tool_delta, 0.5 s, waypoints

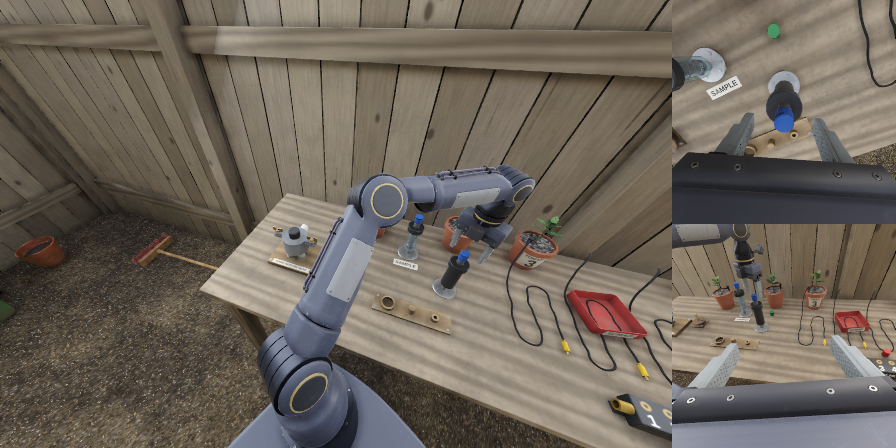R 433 345 -58, 15 36 92, 99 -1 -16, 110. L 376 493 419, 0 100 0, 64 0 -77, 70. Base. Head 46 43. Camera 696, 0 68 73, 100 0 0

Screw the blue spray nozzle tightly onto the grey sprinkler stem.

R500500500 L468499446495518467500 B500500500
